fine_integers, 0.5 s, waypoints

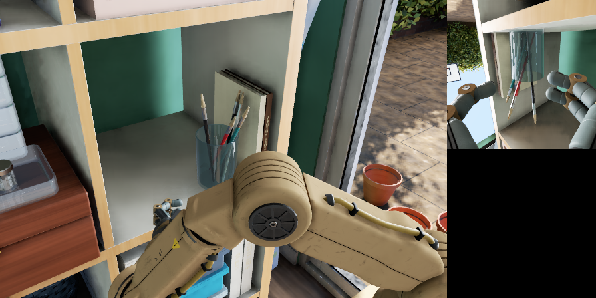R 169 -344 61, -75 -63 -21, 64 -77 0, 50, tips 0 -33 110, 10 32 111, -10 32 110. Camera 440 102 514, -50 -69 -53, -82 57 3
16929,-34433,6120,20255,7380,-16363,5020,0,-3296,10962,967,3174,11083,-967,3154,11028

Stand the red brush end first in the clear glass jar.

done
